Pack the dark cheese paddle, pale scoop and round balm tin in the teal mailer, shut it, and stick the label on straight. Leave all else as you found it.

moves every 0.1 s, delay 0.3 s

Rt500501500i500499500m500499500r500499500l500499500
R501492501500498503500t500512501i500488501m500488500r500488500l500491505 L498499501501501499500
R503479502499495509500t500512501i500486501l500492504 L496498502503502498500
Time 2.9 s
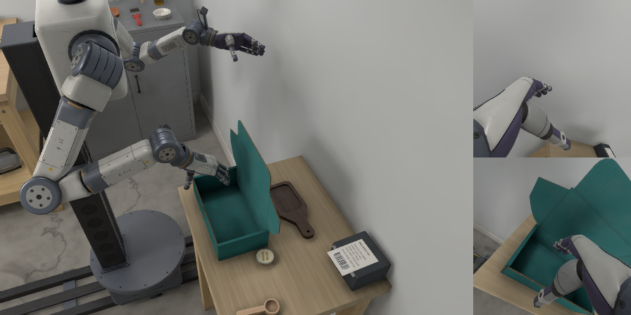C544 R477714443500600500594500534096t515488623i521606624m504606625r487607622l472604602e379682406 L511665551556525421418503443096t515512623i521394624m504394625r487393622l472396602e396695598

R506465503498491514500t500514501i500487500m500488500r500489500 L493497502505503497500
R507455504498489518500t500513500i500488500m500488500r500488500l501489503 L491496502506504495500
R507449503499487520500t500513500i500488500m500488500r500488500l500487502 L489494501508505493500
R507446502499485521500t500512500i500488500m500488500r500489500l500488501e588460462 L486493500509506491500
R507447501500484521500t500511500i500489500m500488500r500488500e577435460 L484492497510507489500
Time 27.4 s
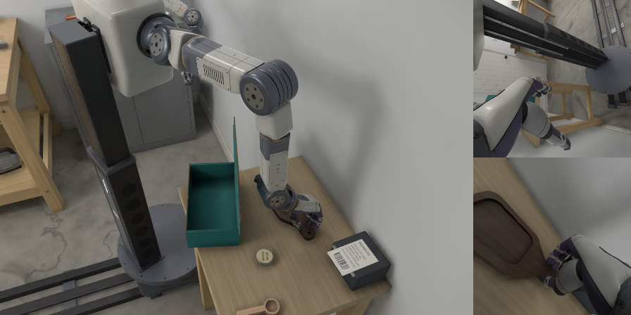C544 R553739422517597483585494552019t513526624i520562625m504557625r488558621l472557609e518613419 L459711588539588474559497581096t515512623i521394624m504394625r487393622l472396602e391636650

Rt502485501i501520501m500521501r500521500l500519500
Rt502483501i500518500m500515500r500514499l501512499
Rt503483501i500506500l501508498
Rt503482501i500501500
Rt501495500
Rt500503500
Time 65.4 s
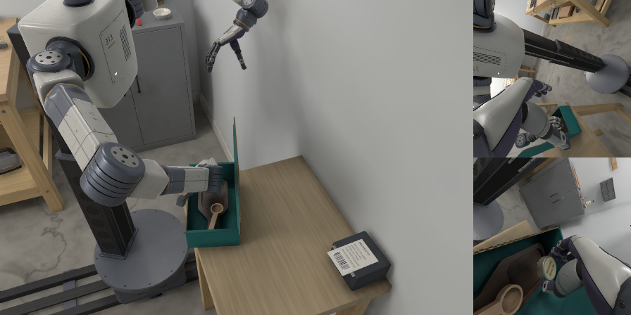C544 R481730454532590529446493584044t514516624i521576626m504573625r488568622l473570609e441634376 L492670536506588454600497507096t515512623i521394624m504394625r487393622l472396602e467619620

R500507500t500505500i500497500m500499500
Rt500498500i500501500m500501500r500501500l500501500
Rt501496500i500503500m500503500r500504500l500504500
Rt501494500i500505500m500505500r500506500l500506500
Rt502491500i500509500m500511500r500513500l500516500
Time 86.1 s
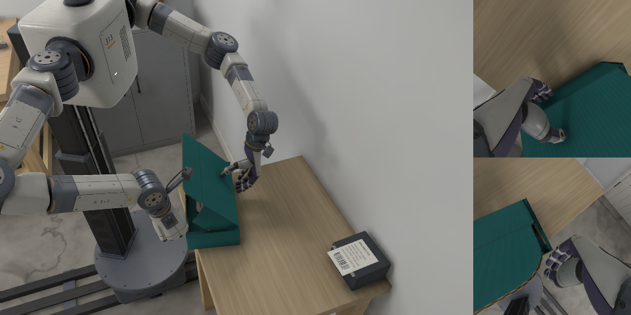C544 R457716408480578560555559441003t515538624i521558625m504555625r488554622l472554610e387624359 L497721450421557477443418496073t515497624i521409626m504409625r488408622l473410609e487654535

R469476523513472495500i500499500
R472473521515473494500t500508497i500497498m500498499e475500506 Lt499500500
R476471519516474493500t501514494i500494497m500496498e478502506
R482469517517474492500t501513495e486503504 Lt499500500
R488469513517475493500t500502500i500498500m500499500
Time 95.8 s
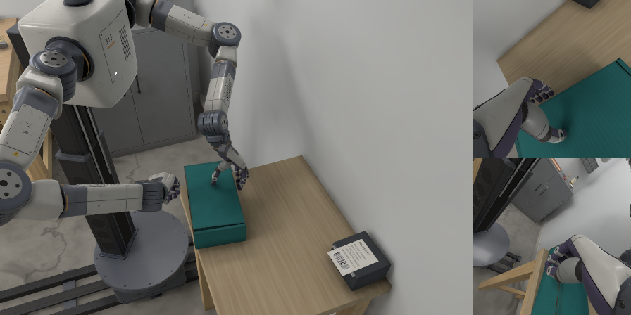C544 R447718429518597517481486597000t515544624i521554626m504550625r488551622l473553609e392629359 L492726451469592477408465485073t514497624i521409626m504409625r487408622l473410609e491648538

R495495499 L498504499501500494500
R495494498 L498504499502500494500t501500500
R495494498 L497504500502500494500
R495494499 L497505500501500494500t501500500
R496494499 L497504500501500495500
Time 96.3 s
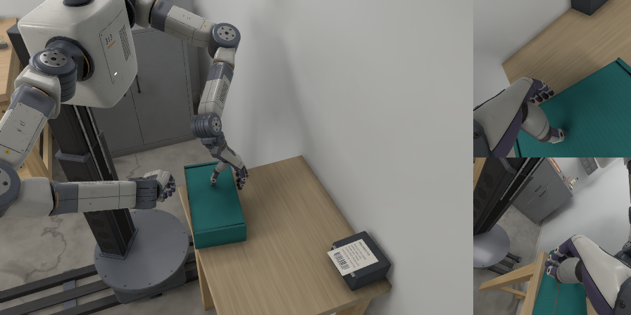C544 R444716429518597517481486597000t515544624i521554626m504550625r488551622l473553609e388627359 L492726451476595478405473484073t514496624i521409626m504409625r487408622l473410609e490648536

R497491499 L498496500501500496500t501500501
R499487499 L500484502t500501501
R500484499 L503473503l499497499
R500484500 L503471504
R500488501 L502478503t500500499
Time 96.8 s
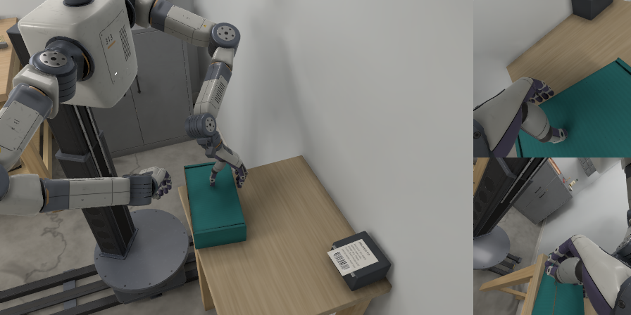C544 R442711429518597517481486597000t515544624i521554626m504550625r488551622l473553609e384626359 L492724452483596480403480484073t515497625i521409626m504409625r487408622l473410609e490647535

hold
hold
R500501499
hold
hold
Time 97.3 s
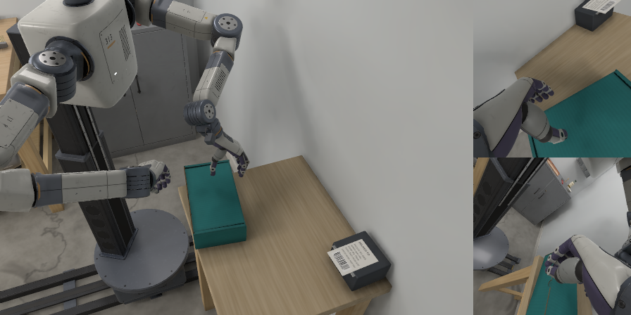C544 R442705429518597517481486597000t515544624i521554626m504550625r488551622l473553609e380624360 L493714453485597479403481484074t515498624i521409626m504409625r487408622l473408608e493640537

hold
hold
L500499500
hold
L500500501
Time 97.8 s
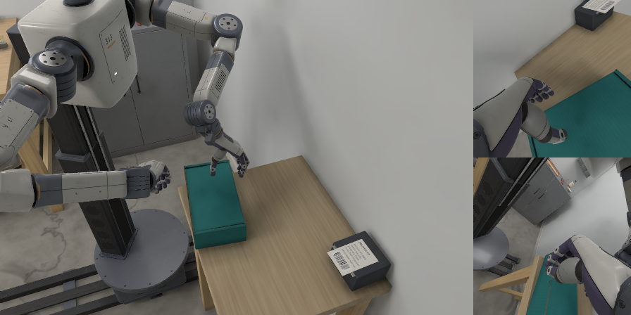C544 R442706429518597517481486597000t515544624i521554626m504550625r488551622l473553609e380624360 L493714453485597480403481484074t515498624i521409626m504409625r487408622l473408608e493641537

hold
hold
R507501496497500498500 L500498500498496503500t500493500i500504500m500505500r500504500l500506501
R516502490493499494500t500498499i500501499m500503500r500504500l499504501 L499496501497492507500l500506501
R529503483488499489500t500490500i500508500m500509500r500511500l499508500 L499495502496491508500t500494500i500504500m500505500r500504500l500503500
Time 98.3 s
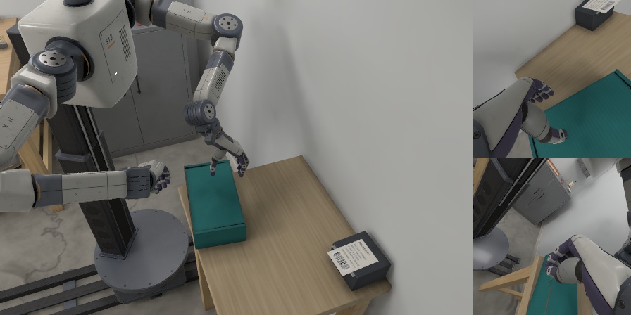C544 R442706429518597517481486597000t515544624i521554626m504550625r488551622l473553609e380624360 L493714453485597480403481484074t515498624i521409626m504409625r487408622l473408608e493640537

R539505477484499484500t500484500i500513500m500514500r500515501l499513500 L499495503496492507500t500495500i500504500m500505500r500504500l499499499
R545507473482498481500m500513500r500511500l501509500 L498496503497493506500t500495500i500504500m500505500r500505500l499497498
R548509471480498479500t500492500i500505500r500507500l500508500 L497497503497494505500t500496500i500504500m500505500r500505500l499497498
R549510470480497478500l500505500 L497497502497494505500t500496500i500505500m500505500r500505500l499496498
R550511469480496478500r500501500e522503499 L497497502498495505500t500496500i500505500m500505500r500505500l499495498
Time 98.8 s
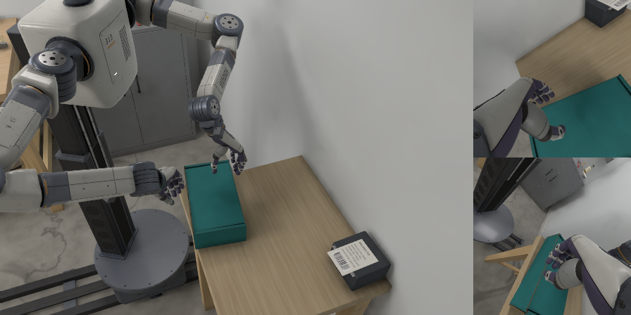C544 R455707420535594500479508597016t515532624i521564625m504562625r488563622l472563609e383625359 L492712454477593472409470473059t515489624i521414626m504416625r487414622l474418611e493642540

R549513470481495478500 L497497502498495504500t500496500i500505500m500505500r500505500l499492498
R551514469480493478500 L497497503498494504500t499496500i500505500m500505500r500505500
R550516469480492479500 L497497503498494505500t499497500i500505500m500505500r500505500
R550517469480491479500 L496497503497494506500t500497500i500505500m500505500r500506500
R550519470481489480500 L495496504496493506500t500497500i500506500m500505500r500506500
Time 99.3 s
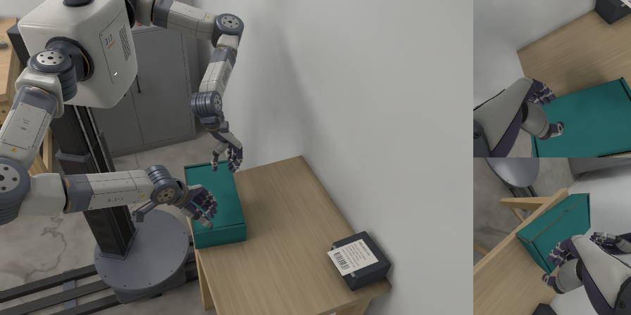C544 R483712403568568475484548586025t515527624i521567625m504567625r488567622l472569609e394627359 L490710455473590465414461466045t515483624i521422626m504424625r488422622l473413610e493643543

R550519470481487481500 L493495505496491507500t500497500i500506500m500505500r500506500
R551519470480486483500 L491495506496490508500t500497500i500506500m500505500r500506500
R552520470480484485500 L490495507496488509500t500497500i500506500m500505500r500506500
R554519471479483488500 L488493507495486511500t500497500i500506500m500505500r500506500
R554517474479483491500 L487493508493484512500t500500501i500506500m500505500r500506500
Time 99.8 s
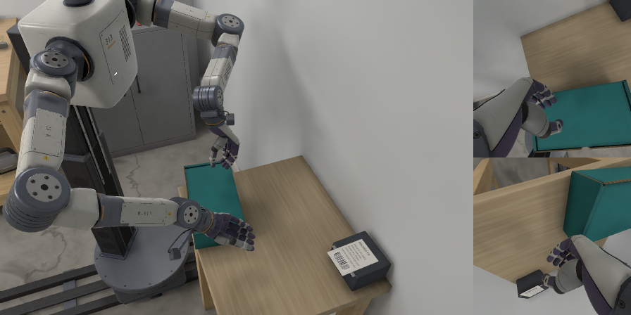C544 R511720387592529473492579561025t515527624i521566625m504567625r488567622l472569609e407636362 L487708457469584456425450457032t515479624i521431626m504432625r488431622l472410609e493645548

R557513478478483494500 L485493508492481514500t500502500i500506500m500505500r500506500
R556509483478484497500 L485494508492479515500i500506500m500505500r500506500
R551504491479487499500 L488496506493480515500i500506500m500505500r500506499
R541502498482491501500 L492498504494483513500i500506500m500505500r500506499
R530500502487494502500 L495500501495487510500i500507499m500505500r500506500
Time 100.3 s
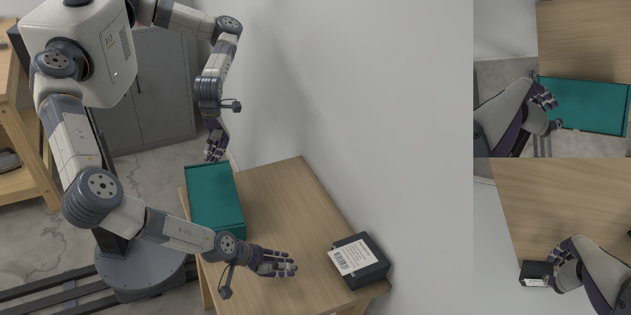C544 R539727375600507497494596526025t515527624i521566625m504567625r488567622l472570609e428646371 L480704460468571437452431446022t515477625i521440626m504440625r488441622l472410609e492650556

R521499502491497501500 L497501500496490507500m500505500
R511499501495499501500 Lt500496500i500502499m500500499r500502500
Lt501490499i500504499m500501499
R500500500 L500500500500500500500t500494500i500500501m500502500l500504500
Lt500495501
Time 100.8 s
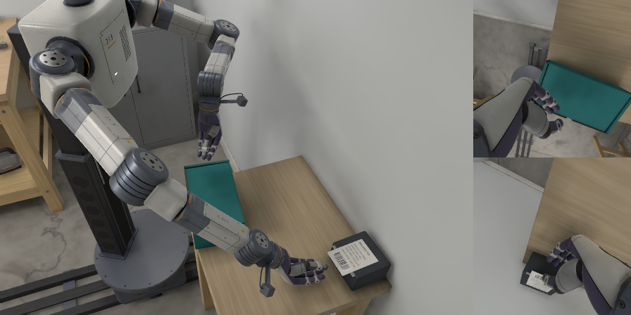C544 R557728375599508508492600500025t515527624i521566625m504567625r488567622l472570609e448647386 L477703460474559424481419444014t515478624i521450625m504448625r488449622l472410609e488657564

L500500500t499496500l500504500
Lt500495500l500505500
R505500502 Lt500494500l500505500
R514500506 Ll500505500
R520500509 Lt500495500l500505500
